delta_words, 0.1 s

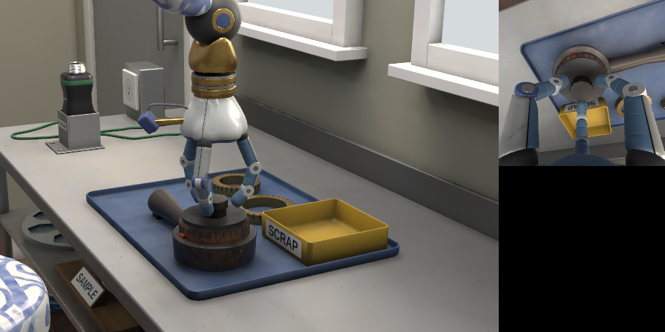R -44 387 1096, 1 100 0, 28 0 96, 47, tips 0 -31 146, 27 16 146, -27 15 146. Camera 481, 0 30 96, 100 -1 0

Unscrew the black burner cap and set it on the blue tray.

R right 0 cw 28 open 1t500501500i500500500m500500500
